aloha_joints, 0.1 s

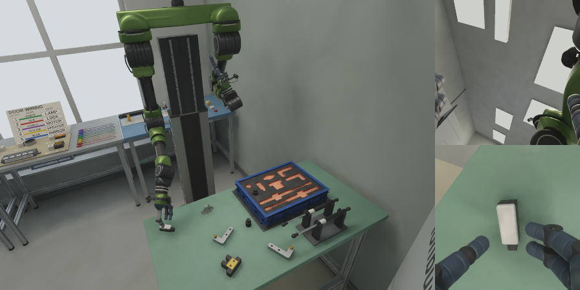R joints 2 -12 87 141 34 56, 467 -282 58, 20 -5 -98, -82 53 -20, 38, tips 0 -28 145, 12 27 147, -12 27 147. L joints -3 -49 141 158 -105 2, 182 126 673, 37 -37 85, -93 -9 37, 126, tips 0 75 145, 12 -74 147, -12 -74 147. Torso joints 816. Base. Camera 1306 -244 930, -82 25 -51, 33 94 -7
[-0.055, -0.861, 2.461, 2.760, -1.837, 0.027, 1.00, 0.000, 0.075, 0.145, 0.012, -0.074, 0.147, -0.012, -0.074, 0.147, 0.039, -0.201, 1.525, 2.454, 0.598, 0.985, 0.30, 0.000, -0.028, 0.145, 0.012, 0.027, 0.147, -0.012, 0.027, 0.147, 0.816, 0.000, 0.000, 0.000]

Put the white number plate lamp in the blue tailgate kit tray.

[-0.055, -0.861, 2.461, 2.760, -1.837, 0.027, 1.00, 0.000, 0.075, 0.145, 0.012, -0.074, 0.147, -0.012, -0.074, 0.147, 0.078, -0.121, 1.483, 2.673, 0.728, 0.734, 0.30, 0.000, -0.028, 0.145, 0.012, 0.027, 0.147, -0.012, 0.027, 0.147, 0.816, 0.000, 0.000, 0.000]
